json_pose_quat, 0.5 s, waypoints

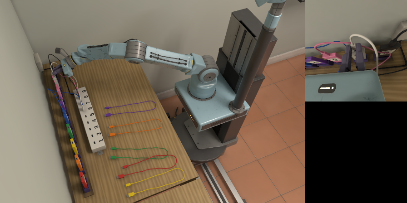R 809 -305 149, 95 0 -33, 0 -100 -1, 11. Base. Camera 727 872 1303, -23 -55 -80, -93 38 0
{"arm": {"position": [0.809, -0.305, 0.149], "rotation": [0.002, -0.814, 0.003, -0.580], "gripper": 0.011}, "base": [0.000, 0.000, 0.000]}

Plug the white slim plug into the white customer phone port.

{"arm": {"position": [0.809, -0.305, 0.137], "rotation": [0.004, -0.814, 0.005, -0.580], "gripper": 0.000}}
